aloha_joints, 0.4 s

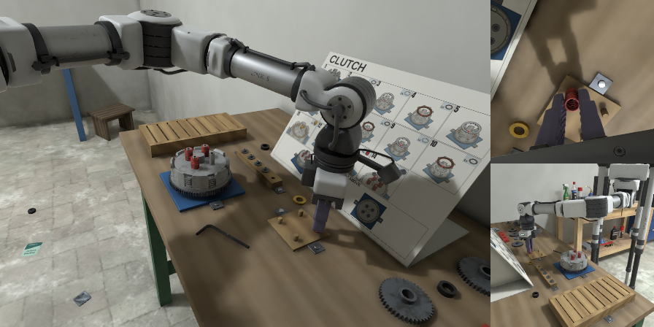R joints 14 91 97 92 -90 -83 -19, 513 -475 33, 0 1 -100, -100 -4 0, 16. Torso joints 622. Base. Camera 71 -459 392, 83 25 -51, 31 -95 5
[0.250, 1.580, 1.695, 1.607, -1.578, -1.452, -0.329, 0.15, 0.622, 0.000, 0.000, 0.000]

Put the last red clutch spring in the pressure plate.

[0.133, 1.626, 1.631, 1.728, -1.619, -1.508, -0.330, 0.00, 0.624, 0.000, 0.000, 0.000]
